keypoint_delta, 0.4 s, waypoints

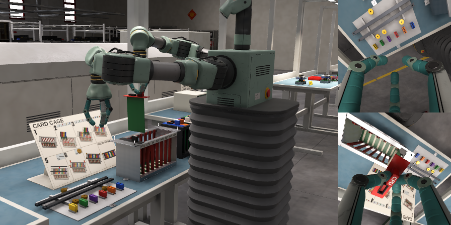R -125 231 1604, 1 100 0, -58 1 -82, 7, tips 0 -15 145, 4 8 142, -5 8 142. L -256 312 1345, 0 100 0, 56 0 83, 34, tips 0 25 147, 21 -12 147, -22 -12 147. Base. Camera 627, 0 20 98, 100 -2 0

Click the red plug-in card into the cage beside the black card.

R499517499520499531476499468t500539468i466474456m535474456 L500500502503499503498499496t500500500i500500500m500500500 B500500500
